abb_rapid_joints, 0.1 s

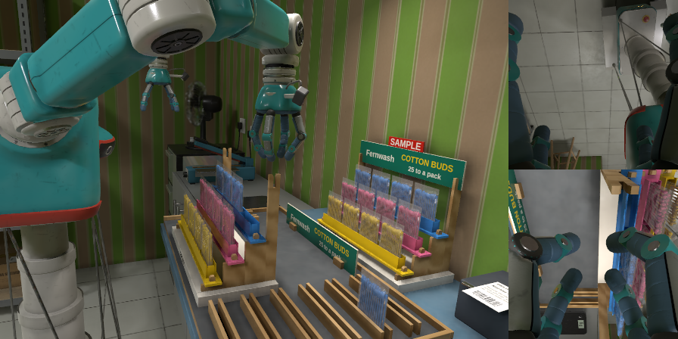R joints 106 84 -91 104 -69 91 90, 430 -369 266, 0 -2 -100, -64 77 -2, 34, tips 0 -24 123, 23 0 123, 0 24 123, -23 0 123. L joints 97 80 -58 122 -59 103 18, 332 269 322, 0 0 -100, 62 -78 0, 126, tips 0 73 123, 73 0 123, 0 -73 123, -73 0 123. Torso joints 441. Base. Camera 108 -936 372, 43 88 -21, 90 -43 3
T_ROB_R: MoveAbsJ [105.8,84.3,-90.5,104.3,-68.8,90.9,89.7], vmax, fine, tool0;
T_ROB_R: g_MoveTo 33.9;
T_ROB_R: Set_thumb [0.0,-23.6,122.8];
T_ROB_R: Set_index [23.4,0.0,122.9];
T_ROB_R: Set_middle [0.0,23.7,122.6];
T_ROB_R: Set_ring [-23.5,0.0,122.9];
T_ROB_L: MoveAbsJ [96.6,80.1,-58.0,122.4,-59.1,102.6,17.6], vmax, fine, tool0;
T_ROB_L: g_MoveTo 126.1;
T_ROB_L: Set_thumb [0.0,72.7,123.1];
T_ROB_L: Set_index [72.8,0.0,123.1];
T_ROB_L: Set_middle [0.0,-72.8,123.1];
T_ROB_L: Set_ring [-72.8,0.0,123.1];
Set_torso [440.8];
Set_base [0.0,0.0,0.0];

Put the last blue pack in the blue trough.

T_ROB_R: MoveAbsJ [105.0,83.6,-94.3,95.1,-70.8,89.8,80.3], vmax, fine, tool0;
T_ROB_R: g_MoveTo 34.2;
T_ROB_R: Set_thumb [0.0,-24.0,122.8];
T_ROB_R: Set_index [23.5,0.0,122.9];
T_ROB_R: Set_middle [0.0,23.8,122.6];
T_ROB_R: Set_ring [-24.1,0.0,123.0];
T_ROB_L: MoveAbsJ [96.8,80.1,-57.9,122.2,-59.0,102.8,17.6], vmax, fine, tool0;
Set_torso [439.5];
Set_base [-0.1,0.0,0.0];
